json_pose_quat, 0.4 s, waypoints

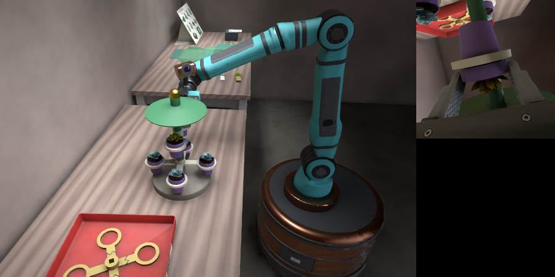R 682 17 231, 31 88 -35, -94 34 1, 58. Base. Camera 779 913 747, -18 -81 -56, -97 22 -1
{"arm": {"position": [0.682, 0.017, 0.231], "rotation": [0.464, -0.471, 0.672, 0.332], "gripper": 0.058}, "base": [0.000, 0.000, 0.000]}

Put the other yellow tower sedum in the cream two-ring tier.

{"arm": {"position": [0.682, 0.017, 0.229], "rotation": [0.458, -0.473, 0.677, 0.329], "gripper": 0.056}}
